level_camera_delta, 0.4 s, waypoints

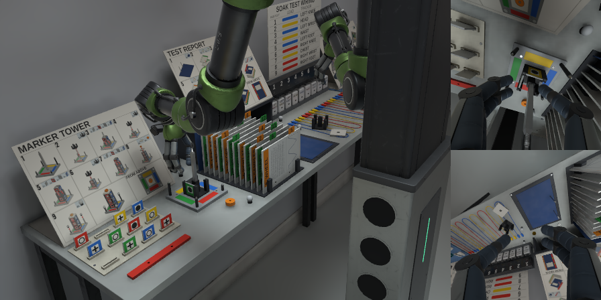R 328 451 1495, -15 95 26, -86 0 -50, 49, tips 0 -34 145, 12 33 146, -12 33 146. L -169 614 1218, 13 98 -16, 47 8 88, 41, tips 0 29 145, 12 -29 146, -12 -29 147. Base. Camera 715, -3 43 90, 100 6 0

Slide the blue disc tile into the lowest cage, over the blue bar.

R499500499500500500501t500500500i500500500m500500500 L383519409526501526501t500501500i500500500m500500500 B500500500
